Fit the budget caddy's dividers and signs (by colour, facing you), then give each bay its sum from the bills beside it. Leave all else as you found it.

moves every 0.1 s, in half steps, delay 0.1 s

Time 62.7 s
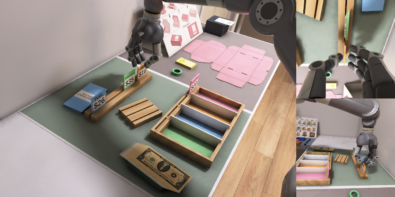C537 R507630473492600505416491554016t500480676i530518678m500518678r470519678e580547399

R500516500
hold
R500500500
hold
Rt500503500i500496500m500495500r500495500
Rt500504500i500495500r500494500
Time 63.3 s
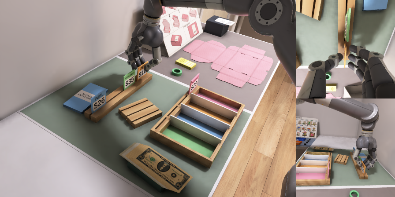C537 R507632473492600505416491553015t500480676i530518678m500518678r470519678e580548399

Rt500504500m500494500
Rt500504500i500495500m500494500r500494500
Rt500504500i500495500m500494500r500494500
Rt500504500i500495500m500494500r500494500
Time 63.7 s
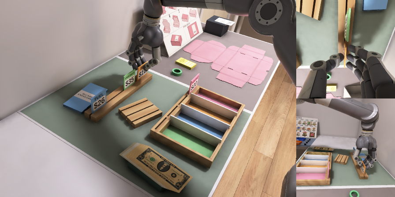C537 R507632473492600505416491553005t500484675i530513678m500512678r470512678e580548399

Rt500504501i500495500
Rt500504498i500498499m500497498r500497498
Rt500514493i500494497m500493496r500493496
Rt500522488i500490495m500488494r500488494
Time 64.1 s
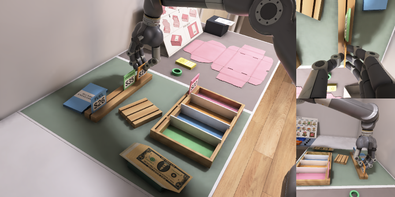C537 R507632473492600505416491553000t500485676i530510678m500509679r470509678e580548399

R500496500t500523487i500488494m500487494r500488494
R500480500t500523488m500486494r500487494
R504462495
R522454477i500488495
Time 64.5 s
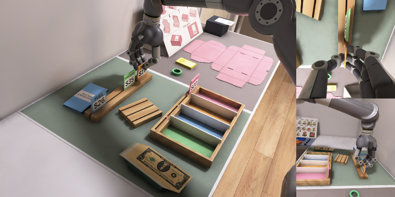C537 R507629473492600505416491553000t500487675i530509677m500508678r470508678e580546398

R542456460
R558464446
R566478439
R567486435499500502500
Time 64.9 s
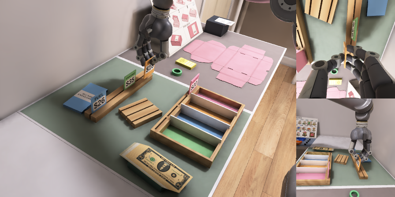C537 R517620464492600506416490553000t500487675i530509678m500509678r470508678e592530388

R568490433
R570492434e555444442
R567496435e551452442
R567502437500500500500
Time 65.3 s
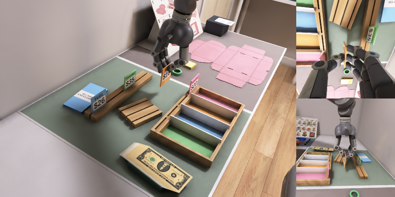C537 R533619449491599506416489553000t500487675i530509678m500509678r470508678e604517374

R563510440
R547518454
R529526472
R512518488
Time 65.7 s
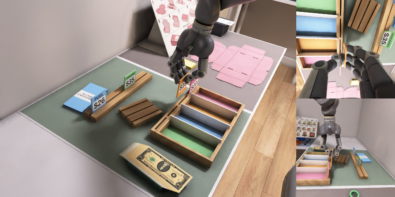C537 R545621437490599507416488553000t500487675i530509678m500508678r470508678e610511364

hold
R500500500
hold
hold
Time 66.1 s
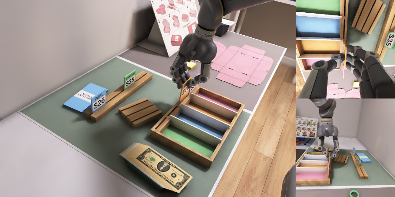C537 R546623436491599506416489553000t500487675i530509678m500508678r470508678e610511364

R500504500500498500500
R502510501501498503500
R502514501
R500516500
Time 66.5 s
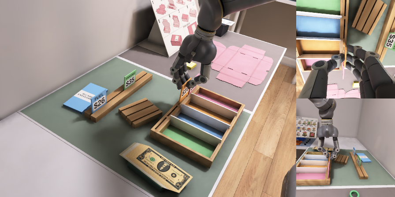C537 R546625437490599506416488553000t500487675i530509678m500508678r470508678e610511365

R498520499
R500522500
R500514500
R500506500
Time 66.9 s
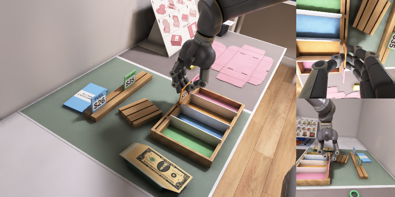C537 R546629437490599506416488553000t500488675i530509678m500509678r470508678e609512367

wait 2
R500502500t500511495i500494497m500493497r500494497
Rt500499500i500499500m500499500r500499500
Rt500498500i500501500m500501500r500501500
Rt500497500i500503500m500503500r500503500
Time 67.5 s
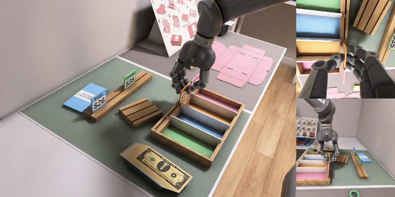C537 R546629437489599506416488553001t500485675i530510678m500509678r470509678e609512367

Rt500497500i500504500m500504500r500504500
Rt500494500i500508500m500509500r500509500
hold
Rt500497501
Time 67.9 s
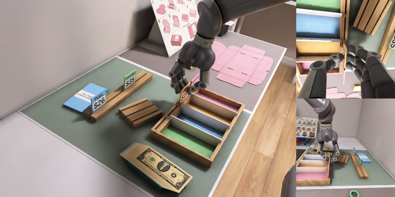C537 R546629437489599506416488553012t500481675i530516678m500516678r470516678e609512367

Rm500502500
hold
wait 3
R500498500t500499500
R499482502
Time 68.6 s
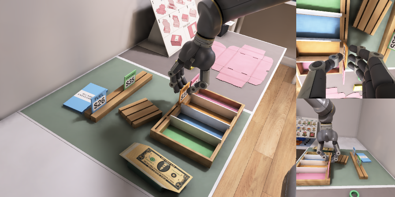C537 R546629437489599506416488553016t500480676i530518678m500519678r470519678e609512367

R497454501
R485430504498500499500
R468418511
R446430520499502497500
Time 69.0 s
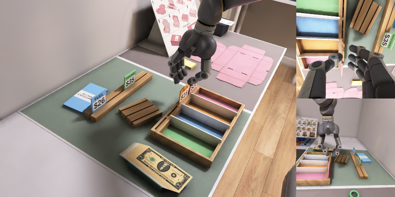C537 R542615438490599506416488553016t500479676i530518678m500519678r470519678e609511364

R426456528
R411488532
R405512536498502499500
R407528535e442554568
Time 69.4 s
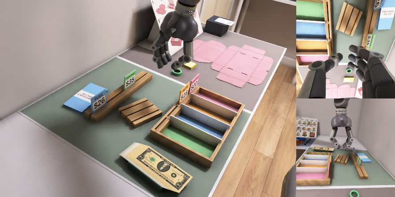C537 R524610445491600505417490554016t500479676i530518678m500519678r470519678e599518375

R410536534500500500500e441558560
R411540532e434562552
R411542532502502501500e431566546
R422544528
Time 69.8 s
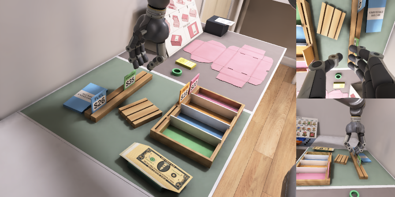C537 R504619452492600504417491555016t500479676i530518678m500519678r470519678e584533387

R443540521502500501500
R465528512
R486512506
hold
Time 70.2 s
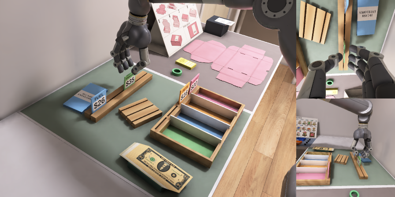C537 R495625455493600505417491555016t500479676i530518678m500519678r470519678e577541391

R502498501
R500500500500500500500
hold
R500500500
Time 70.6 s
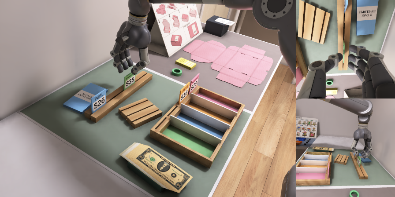C537 R495625455492600505417491555016t500479676i530518678m500519678r470519678e577541391

R501506498
R502518496500498500500
R503528499500496500500
R502530501
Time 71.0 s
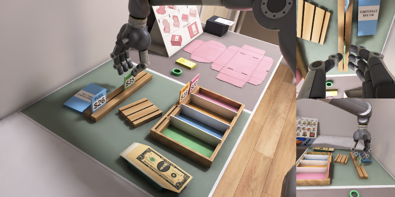C537 R495629455492600505416491554016t500479676i530518678m500519678r470519678e577541392

R500522500
hold
hold
hold
